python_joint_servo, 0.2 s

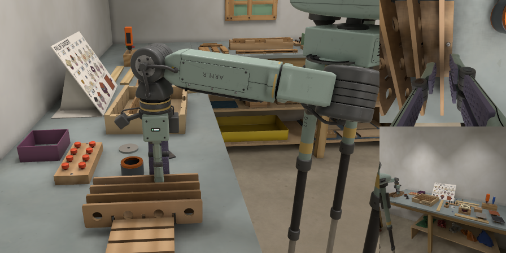R joints -46 107 83 97 72 95 -23, 732 -42 69, 0 0 -100, -50 -87 0, 19. Torso joints 597. Base. Camera 1038 568 455, -50 -78 -38, -84 54 -1
arm.servo_j([-0.806, 1.863, 1.442, 1.695, 1.260, 1.655, -0.397])
arm.gripper.move(0.019)
torso.move(0.597)
base.move(0.000, 0.000, 0.000)

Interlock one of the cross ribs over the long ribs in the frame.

arm.servo_j([-0.807, 1.858, 1.447, 1.700, 1.266, 1.649, -0.399])
